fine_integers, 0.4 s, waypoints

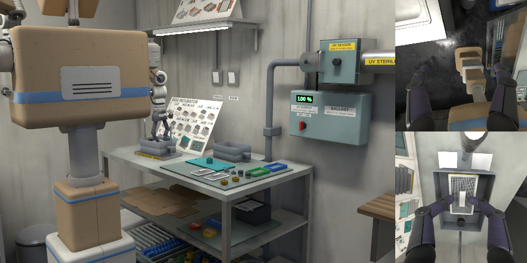R 350 -508 88, 0 -3 -100, -23 97 -3, 27, tips 0 -22 146, 0 22 146. L 431 124 398, 1 0 -100, -1 -100 0, 126, tips 0 75 146, 0 -74 147. Base. Camera -1263 429 458, 80 -58 -18, -59 -81 -1
35031,-50764,8838,-3566,31203,-522,2716,0,-2201,14573,0,2175,14551,43061,12363,39792,31387,-173,85,12610,0,7452,14604,0,-7408,14654,0,0,0

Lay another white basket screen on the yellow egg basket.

35047,-50730,8925,-3565,31203,-522,3537,0,-2325,14568,0,2854,14660,43050,12385,39784,31389,-164,82,12610,0,7452,14604,0,-7408,14654,6,1,0
